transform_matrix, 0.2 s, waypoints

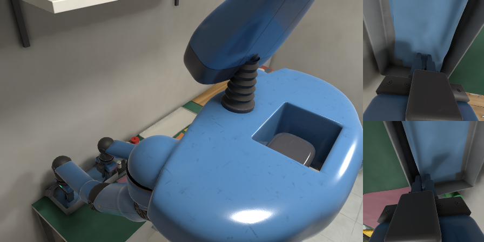R 629 -36 32, 14 -1 -99, 99 0 14, 14. L 663 152 20, 7 0 -100, -100 0 -7, 14. Base. Camera -189 536 1113, 46 -66 -60, -79 -61 7
right matrix: -0.002 0.990 0.138 0.629 1.000 0.003 -0.007 -0.036 -0.007 0.137 -0.990 0.032; gripper: 0.014
left matrix: 0.002 -0.998 0.070 0.663 -1.000 -0.002 -0.004 0.152 0.004 -0.070 -0.998 0.020; gripper: 0.014
base: 0.000 0.000 0.000

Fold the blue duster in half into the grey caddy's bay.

right matrix: -0.002 0.991 0.137 0.630 1.000 0.003 -0.007 -0.036 -0.008 0.137 -0.990 0.038
left matrix: 0.002 -0.996 0.088 0.664 -1.000 -0.002 -0.001 0.152 0.001 -0.088 -0.996 0.028; gripper: 0.011
